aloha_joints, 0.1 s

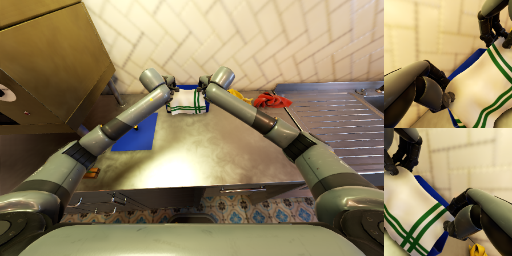R joints 49 36 -47 93 26 -60 45, 709 -61 1042, 24 6 -97, 93 26 25, 3, tips 16 45 120, 25 64 124, 6 64 125, -14 57 121. L joints 43 37 -41 97 21 -64 46, 704 106 1046, 26 -4 -96, -95 15 -26, 0, tips 20 -43 121, 25 -61 125, 6 -59 125, -13 -53 121. Torso joints 718. Base. Head 0 52. Camera 126 0 1466, 62 0 -78, 0 -100 0
[0.750, 0.638, -0.709, 1.692, 0.363, -1.116, 0.799, 0.00, 0.020, -0.043, 0.121, 0.025, -0.061, 0.125, 0.006, -0.059, 0.125, -0.013, -0.053, 0.121, 0.855, 0.623, -0.818, 1.626, 0.452, -1.052, 0.781, 0.03, 0.016, 0.045, 0.120, 0.025, 0.064, 0.124, 0.006, 0.064, 0.125, -0.014, 0.057, 0.121, 0.718, 0.000, 0.000, 0.000, -0.001, 0.899]

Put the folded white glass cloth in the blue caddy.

[0.846, 0.584, -0.744, 1.459, 0.397, -0.990, 0.758, 0.00, 0.021, -0.064, 0.110, 0.024, -0.043, 0.118, 0.006, -0.048, 0.120, -0.013, -0.053, 0.121, 0.941, 0.537, -0.842, 1.375, 0.478, -0.926, 0.722, 0.00, 0.020, 0.065, 0.110, 0.024, 0.049, 0.119, 0.006, 0.052, 0.120, -0.014, 0.057, 0.121, 0.717, 0.000, 0.000, 0.000, -0.001, 0.899]
